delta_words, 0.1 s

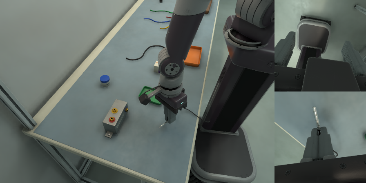R 99 523 348, 9 99 -13, -58 15 80, 5. L 454 461 110, 0 100 0, -99 0 16, 94. Camera 1420, -2 74 67, 100 3 0

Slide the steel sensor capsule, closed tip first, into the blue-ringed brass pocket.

R left 15 down 2 away 6 tipnear 1 cw 15 close 5 L right 0 tipaway 0
